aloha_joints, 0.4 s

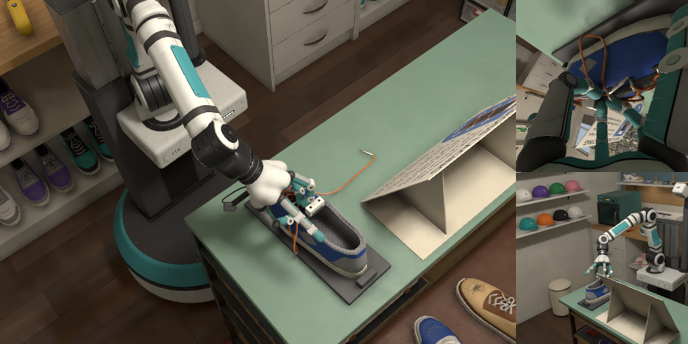R joints 14 5 105 40 51 -129, 634 -12 115, 50 39 -77, -18 92 35, 12, tips 0 -14 133, 113 -36 129, 8 11 133, -8 11 132, -112 -36 130. Torso joints 454. Base. Camera 1087 -420 1114, -48 33 -81, 66 75 -8
[0.242, 0.080, 1.833, 0.696, 0.889, -2.254, 0.08, 0.000, -0.014, 0.133, 0.113, -0.036, 0.129, 0.008, 0.011, 0.133, -0.008, 0.011, 0.132, -0.112, -0.036, 0.130, 0.454, 0.000, 0.000, 0.000]

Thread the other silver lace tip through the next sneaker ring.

[0.139, -0.013, 1.865, 0.338, 0.831, -1.923, 0.09, 0.000, -0.015, 0.133, 0.113, -0.036, 0.129, 0.010, 0.011, 0.133, -0.008, 0.011, 0.132, -0.112, -0.036, 0.129, 0.454, 0.000, 0.000, 0.000]
